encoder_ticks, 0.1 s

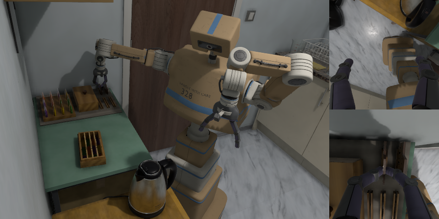R joints 106 57 99 82 60 6 -21, 20 -748 65, -10 -16 -98, -86 52 0, 0, tips 0 -7 145, 0 7 147. L joints 146 23 -112 101 -84 48 -109, 352 209 339, 0 0 -100, 0 -100 0, 126, tips 0 75 146, 0 -74 147. Torso joints 435. Base. Camera 1147 415 937, -73 -42 -54, -55 83 10
3254,2694,3172,2983,2734,2119,1814,0,0,-7,145,0,7,147,3709,2307,775,3196,1097,2593,809,126,0,75,146,0,-74,147,435,0,0,2048

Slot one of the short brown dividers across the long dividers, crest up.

3254,2694,3171,2983,2734,2119,1815,0,0,14,133,0,-26,125,3709,2307,775,3196,1097,2593,809,126,0,75,146,0,-74,147,435,0,0,2048
